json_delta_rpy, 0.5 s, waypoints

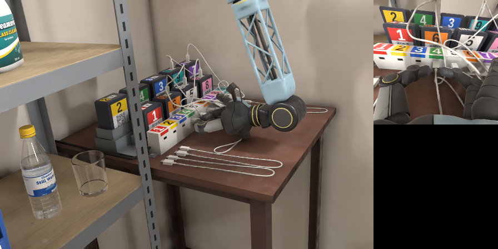R 669 -185 43, 97 -11 -20, -11 -99 3, 19, tips 0 -23 159, 30 125 157, 0 19 159, -30 125 156. Base. Camera 191 822 484, 43 -82 -37, -90 -43 -9

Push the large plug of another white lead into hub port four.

{"arm": {"position": {"x": -37.4, "y": 3.3, "z": 26.6}, "rotation": {"roll": 0.8, "pitch": 0.4, "yaw": -0.3}, "grip": 0.19, "thumb": {"thumb_x": 0.0, "thumb_y": -1.2, "thumb_z": -1.0}, "index": {"index_x": 0.0, "index_y": -0.3, "index_z": 0.3}, "middle": {"middle_x": 0.0, "middle_y": 9.0, "middle_z": 0.8}, "ring": {"ring_x": 0.0, "ring_y": -0.2, "ring_z": 0.1}}, "base": {"forward": -0.1, "left": 0.0, "turn_left": 0.0}}
